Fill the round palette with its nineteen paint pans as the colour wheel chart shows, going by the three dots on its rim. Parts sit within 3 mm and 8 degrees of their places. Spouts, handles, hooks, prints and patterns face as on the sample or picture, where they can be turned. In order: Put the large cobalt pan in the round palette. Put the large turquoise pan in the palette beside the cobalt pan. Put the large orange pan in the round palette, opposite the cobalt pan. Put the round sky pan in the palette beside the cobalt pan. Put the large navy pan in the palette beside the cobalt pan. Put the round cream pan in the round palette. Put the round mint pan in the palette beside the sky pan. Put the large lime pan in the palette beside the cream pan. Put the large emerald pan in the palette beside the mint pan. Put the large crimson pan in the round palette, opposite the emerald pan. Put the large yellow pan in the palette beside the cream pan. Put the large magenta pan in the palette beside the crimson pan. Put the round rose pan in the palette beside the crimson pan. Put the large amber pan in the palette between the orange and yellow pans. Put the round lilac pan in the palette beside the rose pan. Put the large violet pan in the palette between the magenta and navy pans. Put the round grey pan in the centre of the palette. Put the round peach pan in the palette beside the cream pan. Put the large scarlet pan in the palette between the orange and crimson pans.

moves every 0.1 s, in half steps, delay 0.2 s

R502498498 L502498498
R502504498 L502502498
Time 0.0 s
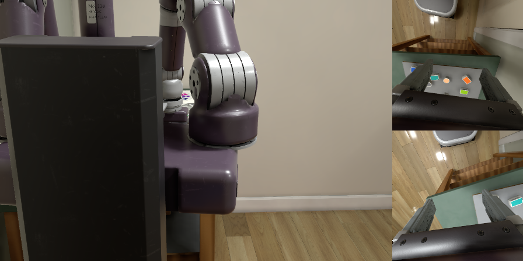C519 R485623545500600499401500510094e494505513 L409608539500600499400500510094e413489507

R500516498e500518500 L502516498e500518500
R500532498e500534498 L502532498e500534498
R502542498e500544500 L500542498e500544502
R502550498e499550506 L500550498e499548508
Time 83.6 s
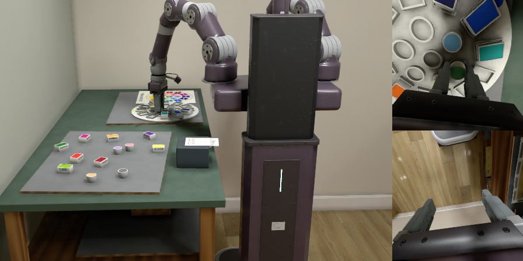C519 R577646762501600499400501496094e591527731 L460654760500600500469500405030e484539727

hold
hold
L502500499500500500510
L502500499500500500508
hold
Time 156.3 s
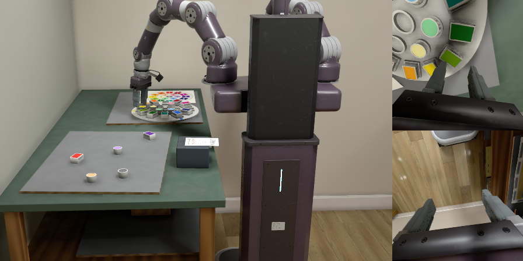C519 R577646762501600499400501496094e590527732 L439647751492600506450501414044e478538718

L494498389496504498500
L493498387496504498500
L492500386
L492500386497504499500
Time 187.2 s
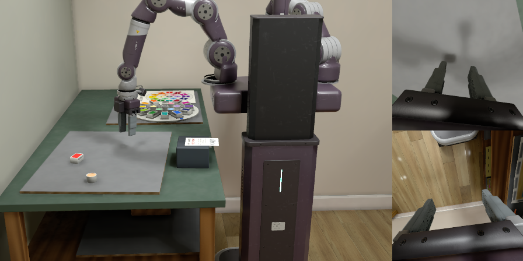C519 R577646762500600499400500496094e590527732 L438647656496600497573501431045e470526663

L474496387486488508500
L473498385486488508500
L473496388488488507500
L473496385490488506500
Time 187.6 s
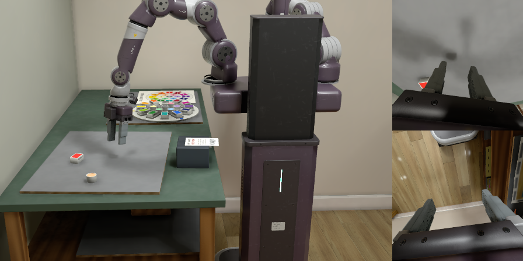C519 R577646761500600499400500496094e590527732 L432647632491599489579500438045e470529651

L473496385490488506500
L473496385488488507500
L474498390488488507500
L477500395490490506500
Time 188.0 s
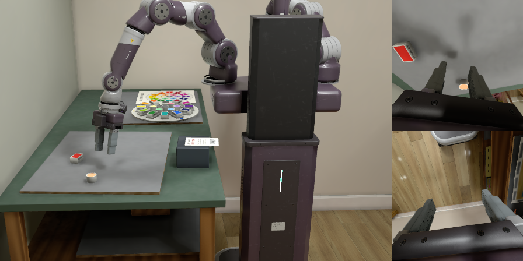C519 R577646761500600499400500496094e590527732 L426647607488598481584500445045e469535640

L482506415491492505500
L488516449495494503500
L497520479
L500510493
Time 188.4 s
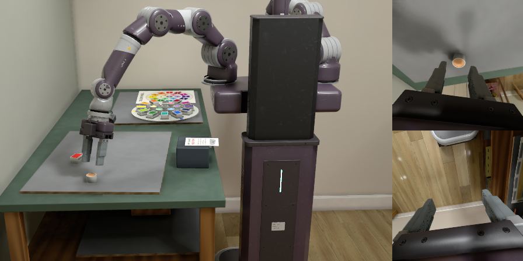C519 R577646761500600499400500496094e590527732 L421648586486596474588500452045e468543631

L502502499
L501498502498500501500
hold
hold
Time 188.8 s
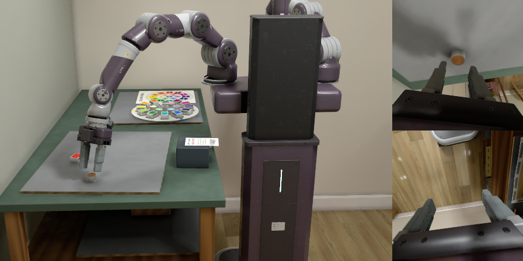C519 R577646761501600499400501496094e590527732 L420651583486595473588500453045e468546629

L502498499
hold
L501508502
L500518504
L500524504
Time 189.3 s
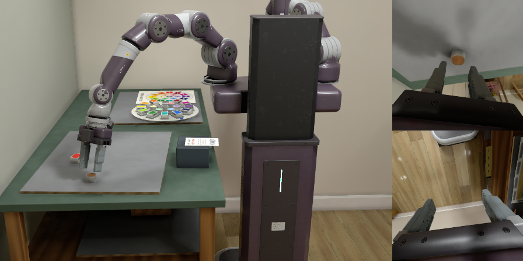C519 R577646761501600500400501496094e590527732 L420651583485595473588500453045e468546629

L501524502
L503516501
L503508501
hold
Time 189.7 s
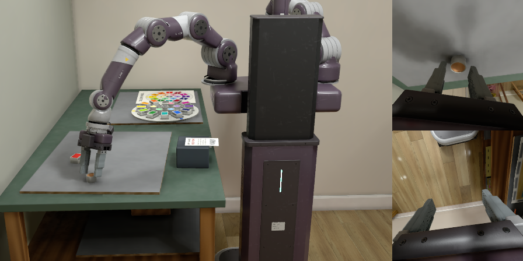C519 R577646761501600499400501496094e590527732 L420656584486595473588500453045e466550629

hold
L500498500500500500482
hold
hold
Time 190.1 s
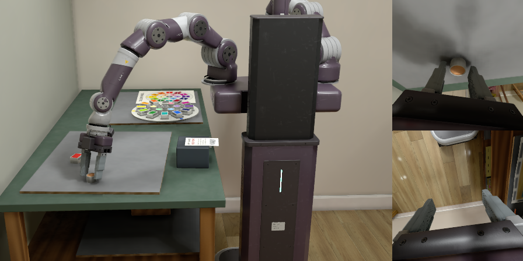C519 R577646761501600500400501496094e590527732 L420657584485595473588500453045e466551628

hold
L503496501500500500495
L503486501
L502472503
L505456520500504500500
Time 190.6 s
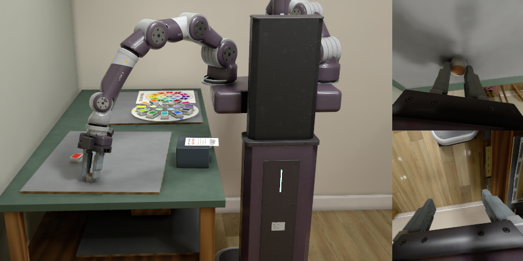C519 R577646761501600500400501496094e590527732 L420656583486595473588500453030e466550629

L510442543500510500500
L515452572500518500500
L521474597502524499500
L522492610507526496500
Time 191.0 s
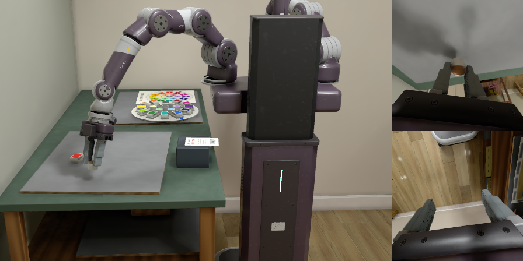C519 R577646761501600500400501496094e590527732 L421647590484595473586500448030e468542632

L523500612511528491500
L525502611513528487500
L524500611513526487500
L526500613512528488500
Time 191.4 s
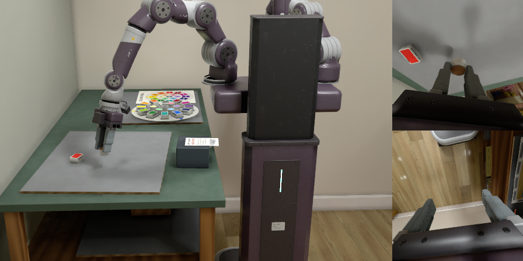C519 R577646761501600499400501496094e590527732 L426645613483597481573499432030e470533642

L526500613512528488500
L524500611510528489500
L525500611508528490500
L526500610508528490500
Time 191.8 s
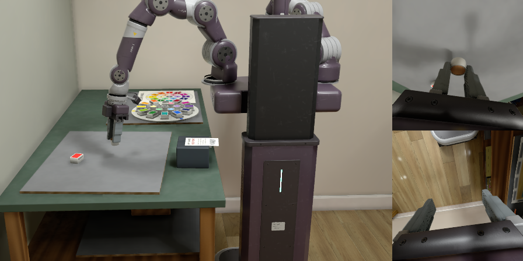C519 R577646761501600499400501496094e590527732 L431645638489599491558499418030e470528652

L525500608507526491500
L524500611505528492500
L526500610505528492500
L525500608504526495500
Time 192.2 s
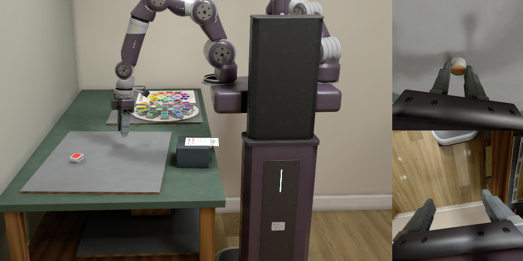C519 R577646761501600500400501496094e590527732 L436645662495600497540499408030e469525665

L524500607502526496500
L525498608503528498500
L524498607503528501500
L522498608501528502500
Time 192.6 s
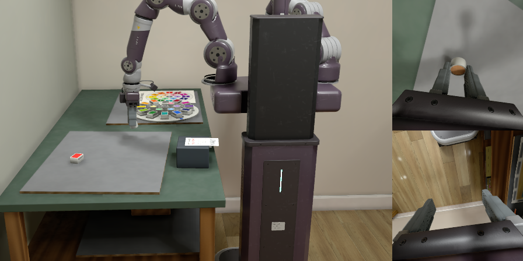C519 R577646762501600499400501496094e590527732 L441646686498600498520499402030e470524680

L522498608502528503500
L522498608503528505500
L522498608504528507500
L523498609503528510500
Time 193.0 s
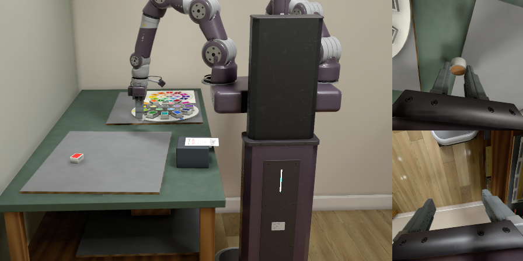C519 R577646762501600499400501496094e590527732 L445646709495600499499499400030e474525695

L522498610504528511500
L521498609504528511500
L522498608505528513500
L523498609506528515500
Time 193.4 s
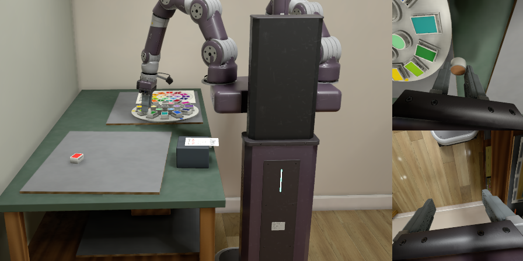C519 R577646762501600499400501496094e590527732 L449646733488599502478499402030e481527708

L522496610508526514500
L522496610508528514500
L520496612509528515500
L520496604509526511500
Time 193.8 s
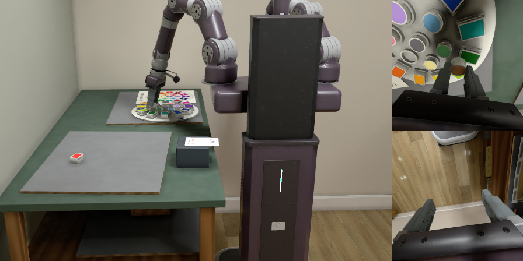C519 R577646762501600499400501496094e590527732 L453646757479597509458499409030e488531719

L520498593506524506500
L518508573504518502500
L512520551503512501500
L507524528502508499500
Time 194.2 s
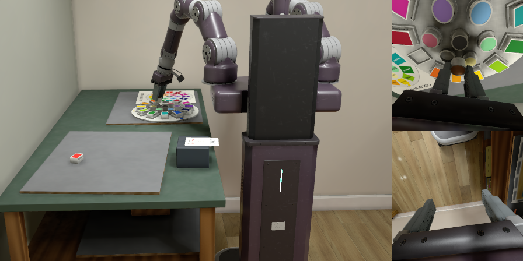C519 R577646762501600499400501496094e590527732 L457646779474595517442499418030e493537728

L504518511
L503508501
hold
hold
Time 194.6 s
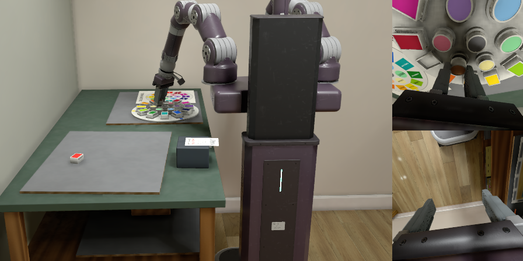C519 R577646762501600499400501496094e590527732 L458651784476595519439500421030e493542732

L501502497
L500506496
L499508498
L500508500
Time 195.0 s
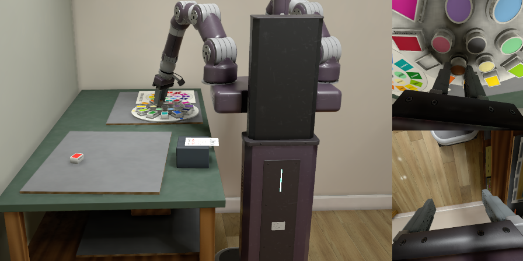C519 R577646762501600499400501496094e590527732 L458652784476595519439500421030e493543732

L502508499
L502510496
L502506496501500502500
hold
